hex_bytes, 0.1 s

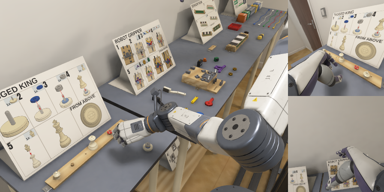R 131 227 1084, -68 66 -32, -53 -15 83, 96, tips 15 -12 123, 21 106 124, 4 106 125, -13 107 122, -28 104 102. L -59 632 662, -33 84 42, 91 16 38, 18, tips 15 -23 124, 15 -69 125, 6 -43 74, -10 -40 66, -21 -39 60. Camera 719, 2 57 82, 100 -3 0

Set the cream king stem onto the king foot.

8008008008008008000008008008008008008008008008008008008008008008008077A881E84586F76AC9C80080080080080080080080080080F8017FF7FE80C80C
